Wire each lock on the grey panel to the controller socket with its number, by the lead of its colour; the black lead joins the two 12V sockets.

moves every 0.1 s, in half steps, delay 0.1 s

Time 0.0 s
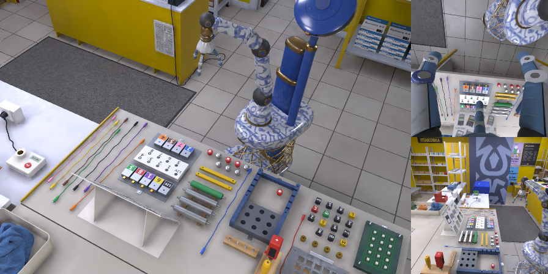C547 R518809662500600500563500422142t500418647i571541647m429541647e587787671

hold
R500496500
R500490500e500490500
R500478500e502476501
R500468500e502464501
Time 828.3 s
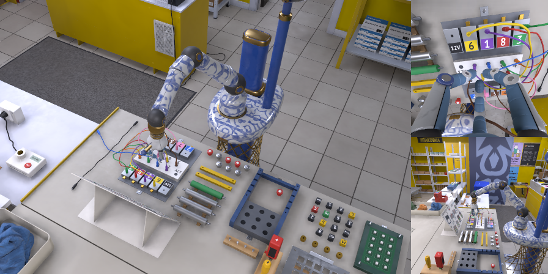C547 R465845539498600505451495587015t500485646i513507647m487508647e501758606

R478428489501436498500e491506505
R477448499503430499500e486508509
R477464504502426501500e487508510
R480478507504424501500e489506513
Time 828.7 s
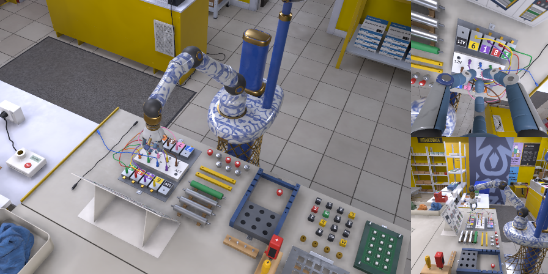C547 R461832537497600504421495561015t500485646i513507647m487508647e500758607

R481486510504422501500
R481492510504416500500
R486494509503414497500
R489498506503418497500
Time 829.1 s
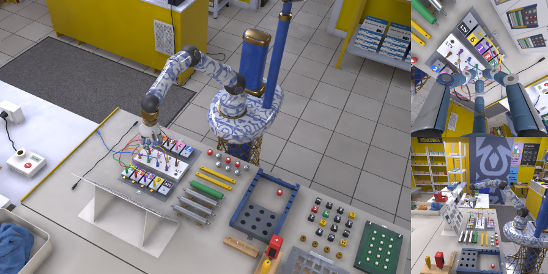C547 R457828539494600503400494500015t500485646i513507647m487508647e497760610

R491500505503428499500e484512513
R492500503504440500500e486512509
R495498502503454499500
R497500503503468499500
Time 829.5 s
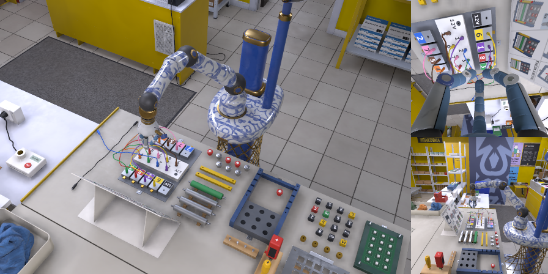C547 R455828540494600502410495457015t500485646i513507647m487508647e495762612

R497500503502480501500
R499500502500488500500
hold
hold
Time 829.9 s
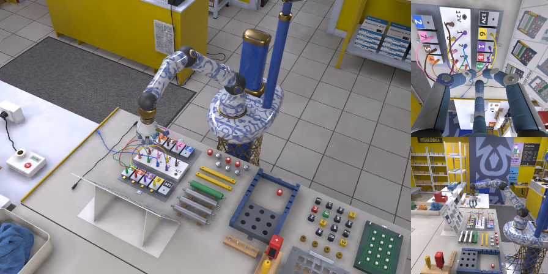C547 R454828541494600502419496442015t500485646i513507647m487508647e494762613

hold
B500498500
B500492500
B500483500
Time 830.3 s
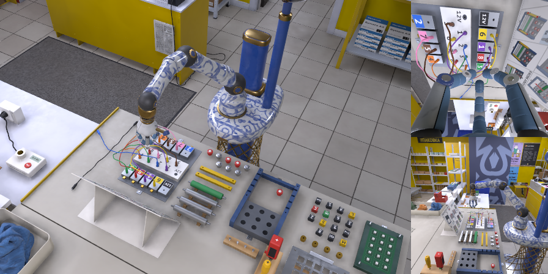C547 R454828541494600502419496442015t500485646i513507647m487508647e493762613

R497500501 B500474500
B500466500
B501459500
B501453500
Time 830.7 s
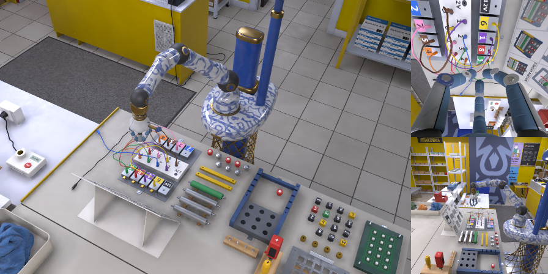C547 R442828548494600502419496442015t500485646i513507647m487508647e482762620

B501449500
B500445501
B500444501
B501443500
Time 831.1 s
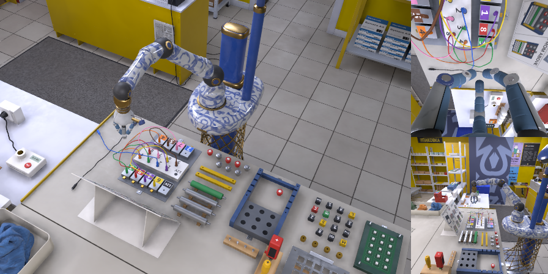C547 R425828557494600502419496442015t500485646i513507647m487508647e467762628

B501445500
B501448500
B500453500
B500458500
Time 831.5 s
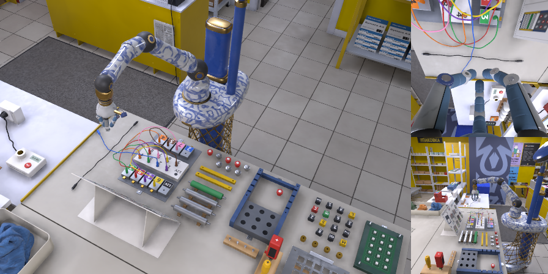C547 R403828569494600502419496442015t500485646i513507647m487508647e443762641

B500464500
B501472500
B500481500
B500490501
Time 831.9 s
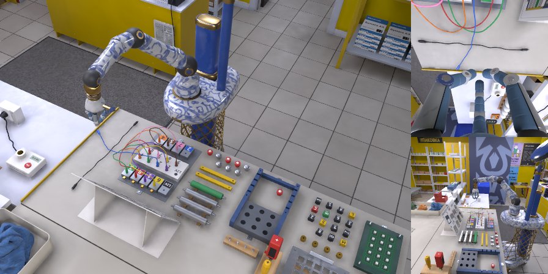C547 R393828575494600502419496442015t500485646i513507647m487508647e432762647

hold
hold
hold
hold
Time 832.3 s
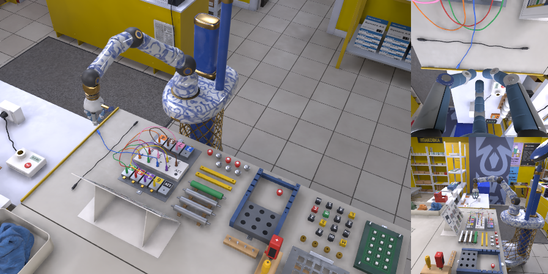C547 R392828575494600502419496442015t500485646i513507647m487508647e432762648

R500508506503488503500
R497518512508476507500
R496530520513466510500
R494540526518458509500
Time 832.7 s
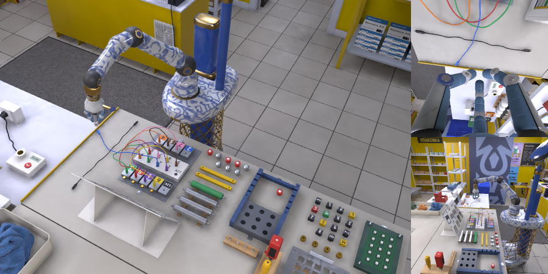C547 R392830577490599505426496433015t500485646i513507647m487508647e432762648

R492552531525446508500
R490560537529434507500e487514501
R491566539535432503500e484520498
R490568541537436499500e482526491
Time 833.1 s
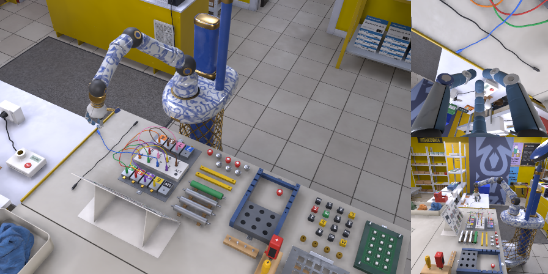C547 R390843586479596519465511407015t500485646i513507647m487508647e430764649

R491572539540442496500e482532480
R490572537542446493500e482538476
R491572535542452491500e482544469
R491568533539458487500e482546469
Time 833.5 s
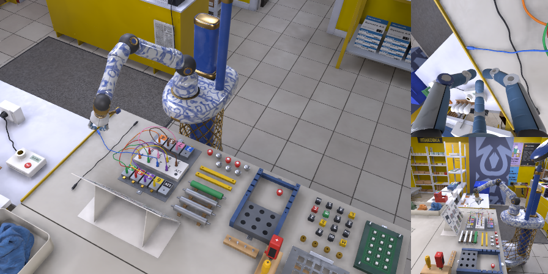C547 R387858594473589536503539408015t500485646i513507647m487508647e426772644

R493566529537464487500e483550467
R492560527534470485500
R492558525529476486500
R496552522522480487500
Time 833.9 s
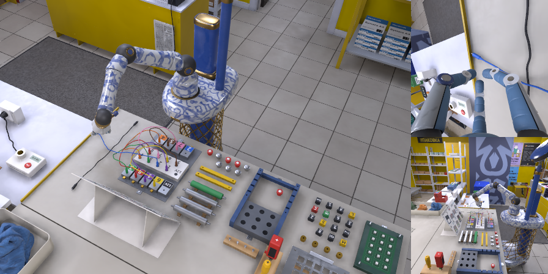C547 R386871600472581551529558424015t500485646i513507647m487508647e422782638

R496546520516486491500
R496538516513490494500
R496528511509494499500
R496520509506498502500
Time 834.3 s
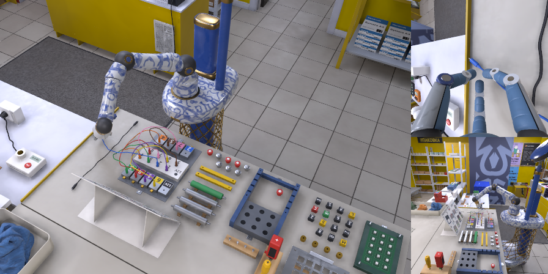C547 R385879604472577557537563432015t500485646i513507647m487508647e421787636

R500514506502500505500
R499508504
R499504502
R500500500499500502500
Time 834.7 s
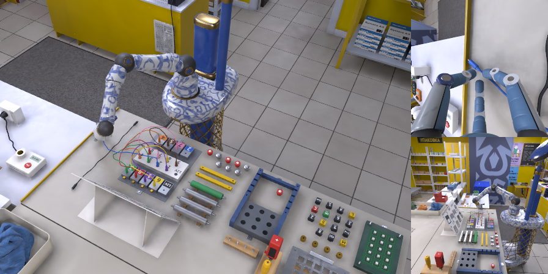C547 R384881605470576558536565433015t500485646i513507647m487508647e421789635

hold
hold
hold
R499502504500498500500
R497504507500496500500
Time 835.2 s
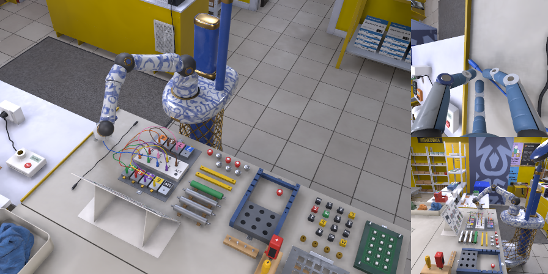C547 R384881605469576558535565433015t500485646i513507647m487508647e421789635

R496506511500496500500e493502512
R494506510500496500500
R494506509
R497506507
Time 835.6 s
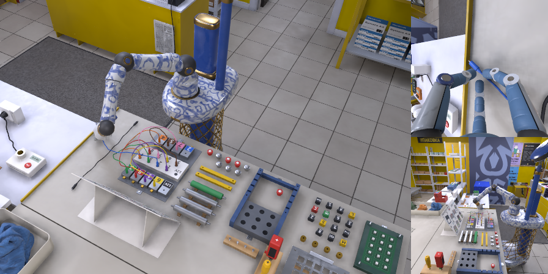C547 R383883607467576557537565434015t500485646i513507647m487508647e420789637

R498508506
R497508503
R497508501
R500506500
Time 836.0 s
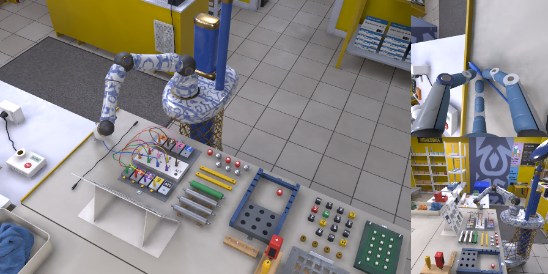C547 R383884608467576557537566434015t500485646i513507647m487508647e420790637

R502506501
R500506500
R500500500
hold
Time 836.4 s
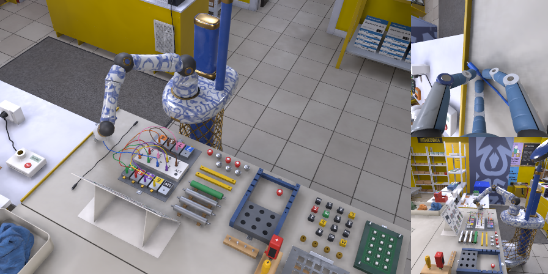C547 R383885608467576557537566434014t500485646i513506646m487507646e420790636

hold
Ri500501500
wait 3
Rt500504500i496498500m504498500
R500502500
R500504500t500504500i496498500m504498500
R500504500t500504500i496498500m504498500
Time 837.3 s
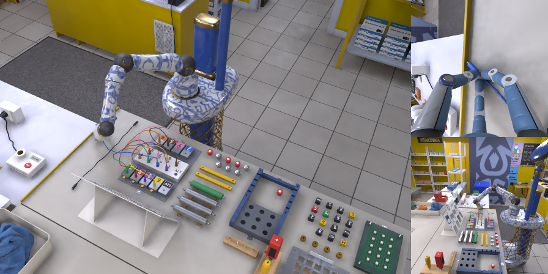C547 R383885608467576557537566434007t500488646i510505646m490506646e420790636

R500504500t500504500i496498500m504498500
R500504500t500504500i496498500m504498500
Rt500505500i495498500m505499500
Rt500505500i494499500m506499500
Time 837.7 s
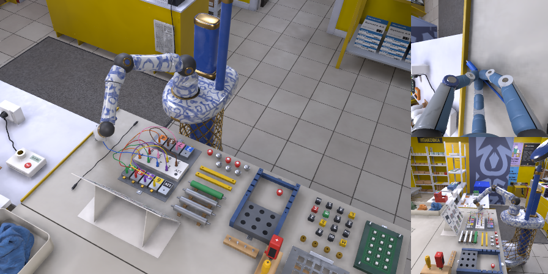C547 R383886607467576557537566434001t500491647i508502647m492502647e420790636

R499494502t500507499i493498499m507498499
R499484504t500508499i493498499m508498499
R499472504t500507497i492496496m508497496
R500462500t500511494i486492492m514493492
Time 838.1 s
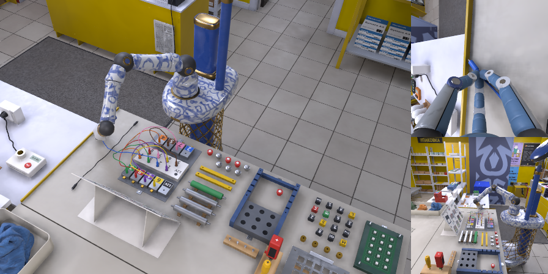C547 R383883608467576557537566434000t500493649i507504650m493504650e420788637

R500458500t500514493i482490490m517491490
R500460500t500514493i482490489m517490489
R500474500t500515492i481489488m518490488
Ri480489487m519489488
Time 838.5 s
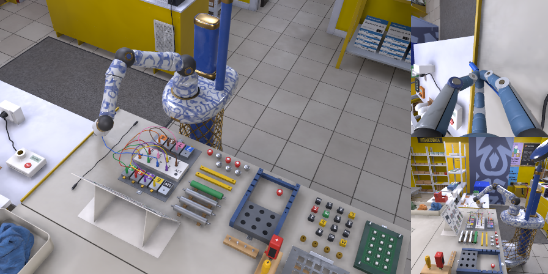C547 R383875608467576557538565434000t500494649i506504650m494504649e422783638

Rt500516491i480488486m520488487
hold
hold
hold
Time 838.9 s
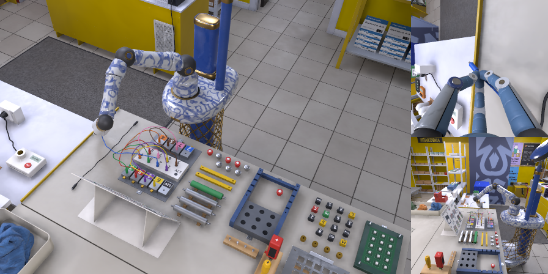C547 R383875608467576557537565434000t500494648i506503649m494504649e422783638

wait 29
R507476505498500499500
R516452508497500497500e508464524
R532434512497502497500e513452533
R543430517497506497500
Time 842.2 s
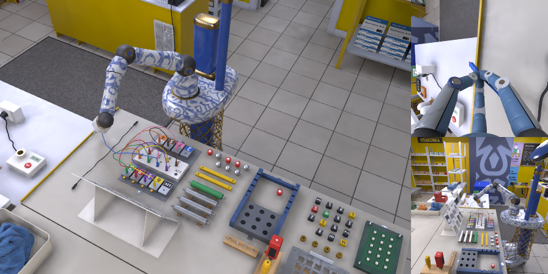C547 R384871608468576556538564434000t500494648i506503649m494504649e423779640

R557426520497510497500
R569424522498514495500
R582428521496518494500
R593434519495520496500e540442531
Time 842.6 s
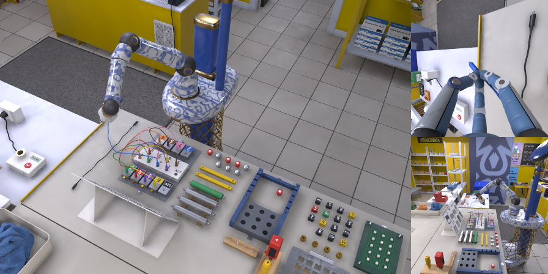C547 R398854613474579555535561429000t500494648i506503649m494504649e431763649

R605440517494524498500e543444528
R612446516494530500500e547446523
R618456512491534501500e554448517
R619464508492536503500e557452514
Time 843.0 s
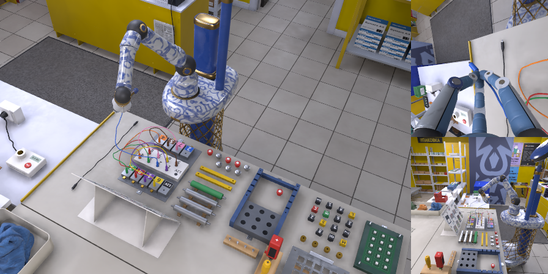C547 R417843616482582555524558422000t500494648i506503649m494504649e438754653

R621470502493540508500e560458506
R624476497492544514500e563462499
R624484491492548520500e564466491
R624488486492550527500e565470482
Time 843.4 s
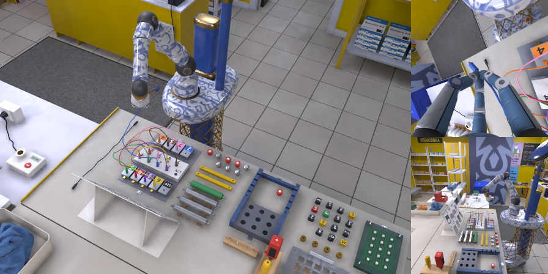C547 R442837616490584553498553415000t500494648i506503649m494504649e451745654

R618492478490550531500e561478477
R617496471488552536500e555484470
R616502462485552544500e550494460
R614508455481552548500e547502445
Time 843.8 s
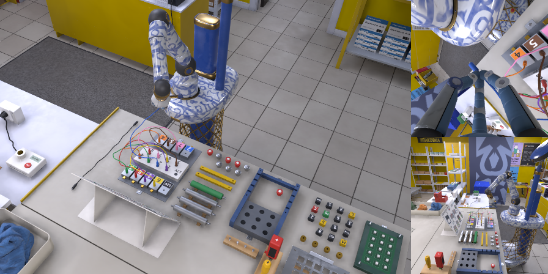C547 R469835611488585550452539421000t500494648i506503649m494504649e467739647

R609514446476550555500e543512433
R596518441472550556500e543520422
R581524435466548555500e546524421
R567528434461546551500e548528426
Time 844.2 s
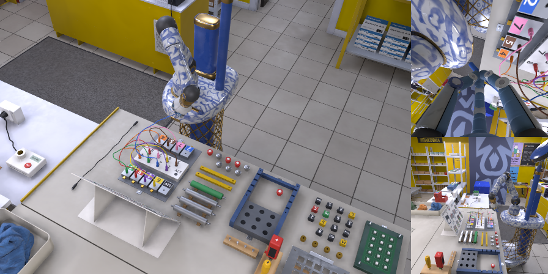C547 R490838600470585543419501442000t500494648i506503649m494504649e476743631

R556532438458542546500
R550538444458540542500
R537542448456534536500
R526546450455530532500
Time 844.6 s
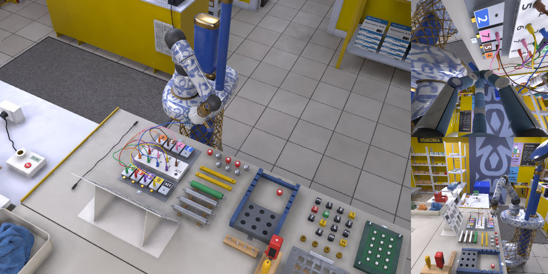C547 R499844589455583533412465469000t500494648i506503649m494504649e484748621

R510548457459524527500
R502550462462520521500
R495546470468514515500
R491540479475510509500
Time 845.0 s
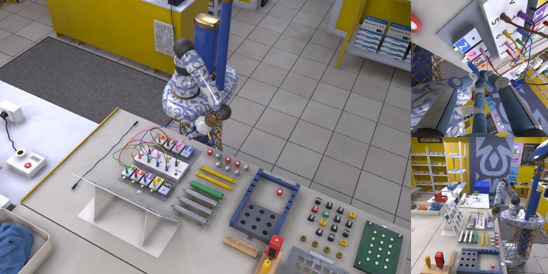C547 R502855578442580518419441502000t500494648i506503649m494504649e494755612

R489536485481506505500e504514484
R490532487485504505500
R492526493490502503500
R495520496
